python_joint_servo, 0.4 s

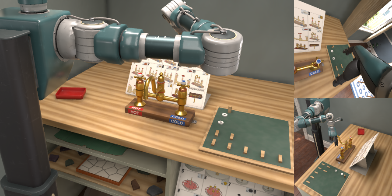R joints 89 93 -79 127 59 -95 83, 408 -423 1156, -1 0 -100, 60 -80 -1, 96, tips 15 -12 123, 23 106 124, 6 106 125, -10 40 70, -22 39 65. Torso joints 805. Base. Camera -636 -498 1512, 87 22 -45, 25 -97 2
arm.servo_j([1.554, 1.626, -1.387, 2.220, 1.026, -1.660, 1.452])
arm.gripper.move(0.096)
arm.move_thumb(0.015, -0.012, 0.123)
arm.move_index(0.023, 0.106, 0.124)
arm.move_middle(0.006, 0.106, 0.125)
arm.move_ring(-0.010, 0.040, 0.070)
arm.move_little(-0.022, 0.039, 0.065)
torso.move(0.805)
base.move(0.000, 0.000, 0.000)

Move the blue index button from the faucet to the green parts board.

arm.servo_j([1.529, 1.560, -1.403, 2.198, 0.998, -1.660, 1.502])
arm.gripper.move(0.082)
arm.move_thumb(0.015, -0.001, 0.124)
arm.move_index(0.024, 0.091, 0.126)
arm.move_middle(0.006, 0.095, 0.125)
arm.move_ring(-0.010, 0.040, 0.067)
arm.move_little(-0.022, 0.039, 0.060)
